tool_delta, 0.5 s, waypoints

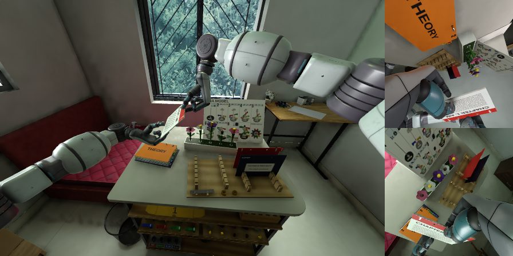R -30 236 551, -77 63 -5, 63 75 -20, 0, tips 22 48 153, 25 66 155, 9 56 79. L -143 341 548, 80 -60 -2, -58 -77 27, 7, tips 21 -39 154, 24 -78 155, 8 -54 92. Base. Head 0 32. Camera 572, 0 53 85, 100 0 0

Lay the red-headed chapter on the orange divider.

R500500500500500500500t502514495i503486495m500499501 L500501507500500500493t500490500i501508500m500500500 E500501
